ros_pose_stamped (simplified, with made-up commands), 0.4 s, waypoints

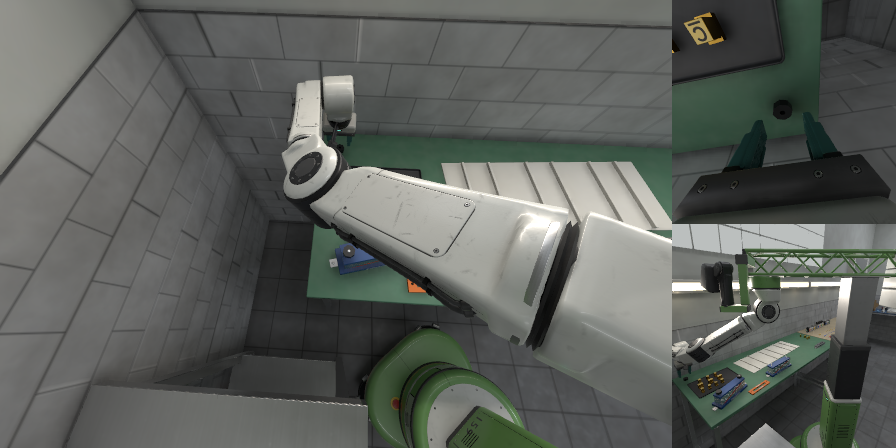R 937 -195 910, 22 -19 -96, 65 76 0, 52. Base. Head -37 66. Camera 490 159 1491, 33 -25 -91, -60 -80 0
pose: {position: {x: 0.9370, y: -0.1947, z: 0.9095}, orientation: {x: 0.343, y: 0.928, z: -0.053, w: 0.140}}
gripper: {position: 0.0521}
base: {forward: 0.0000, left: 0.0000, turn_left: 0.000}
head: {pan: -0.648, tilt: 1.149}

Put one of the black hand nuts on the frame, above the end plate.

pose: {position: {x: 0.9392, y: -0.1980, z: 0.8833}, orientation: {x: 0.462, y: 0.875, z: -0.071, w: 0.131}}
base: {forward: 0.0000, left: 0.0001, turn_left: 0.000}
